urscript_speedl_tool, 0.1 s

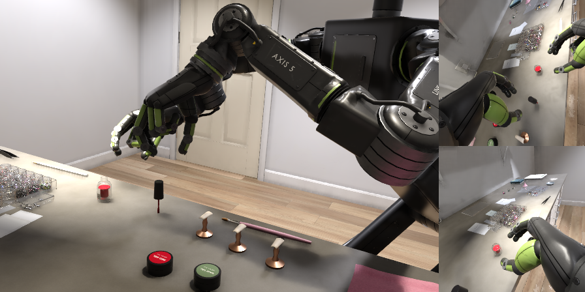R -166 231 747, -24 66 -71, -97 -8 25, 46, tips 15 17 124, 24 77 126, 6 77 125, -10 40 66, -21 39 59. L -77 182 623, 0 100 -1, 98 0 22, 35, tips 15 -22 125, 24 -72 125, 6 -72 125, -10 -40 66, -21 -39 60. Camera 314, 2 27 96, 100 -6 0

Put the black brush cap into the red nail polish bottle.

speedl(in_tool([-0.030, 0.022, 0.081, -0.08, 0.28, 0.19]), a=5) # right
rq_move(134) # right
set_thumb([0.000, 0.000, 0.000]) # right
set_index([0.000, 0.000, 0.000]) # right
set_middle([0.000, 0.000, 0.000]) # right
set_ring([0.000, 0.000, 0.000]) # right
set_little([0.000, 0.000, 0.000]) # right
speedl(in_tool([0.037, -0.021, 0.059, 0.00, 0.00, 0.00]), a=5) # left
rq_move(160) # left
set_thumb([0.000, 0.000, 0.000]) # left
set_index([0.000, 0.000, 0.000]) # left
set_middle([0.000, 0.000, 0.000]) # left
set_ring([0.000, 0.000, 0.000]) # left
set_little([0.000, 0.000, 0.000]) # left
